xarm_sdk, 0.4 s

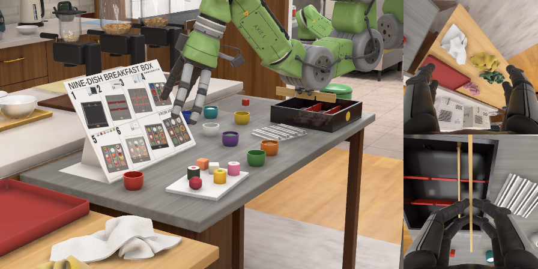R 473 -444 121, 0 1 -100, -3 100 1, 0, tips 19 -7 146, 18 8 146, -18 7 145, -18 -7 145. L 254 633 322, 27 26 -93, -69 72 0, 126, tips 18 74 147, 18 -74 147, -18 -74 147, -18 74 147. Base. Camera -494 1686 642, 53 -80 -28, -84 -55 0
right.set_servo_cartesian([473.3, -443.8, 120.7, 179.5, -0.2, -178.2])
right.set_gripper_position(0)
right.move_thumb(18.9, -6.6, 145.7)
right.move_index(18.4, 7.8, 146.0)
right.move_middle(-18.4, 7.2, 145.3)
right.move_ring(-18.4, -7.3, 145.4)
left.set_servo_cartesian([254.4, 633.2, 321.9, -179.8, 22.0, -136.0])
left.set_gripper_position(850)
left.move_thumb(18.4, 74.0, 146.6)
left.move_index(18.4, -74.1, 146.5)
left.move_middle(-18.4, -74.1, 146.5)
left.move_ring(-18.4, 74.1, 146.5)
base.move(0.0, 0.0, 0.0)

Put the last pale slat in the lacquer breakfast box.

right.set_servo_cartesian([460.1, -544.4, 113.7, 180.0, -0.3, -169.6])
right.set_gripper_position(2)
right.move_thumb(18.8, 17.4, 131.3)
right.move_index(18.4, -26.7, 122.6)
right.move_middle(-18.4, -24.4, 123.7)
right.move_ring(-18.4, 25.2, 123.6)
left.set_servo_cartesian([254.4, 632.2, 322.5, -179.9, 22.0, -136.0])
base.move(0.1, 0.1, 0.0)
